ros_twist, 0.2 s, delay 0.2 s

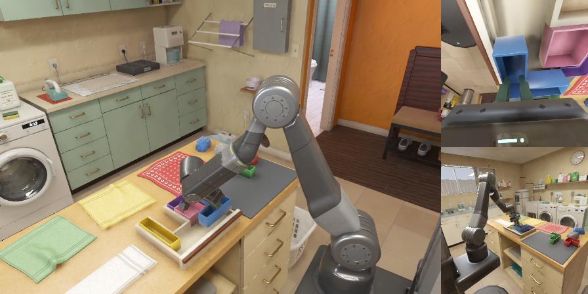R 515 0 96, -5 -45 -89, 99 -10 0, 17. Camera -8 695 807, 51 -72 -48, -82 -57 -3

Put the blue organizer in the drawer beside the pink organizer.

twist: {linear: {x: -0.002, y: -0.006, z: 0.000}, angular: {x: 0.00, y: 0.00, z: 0.00}}
gripper: {position: 0.020}
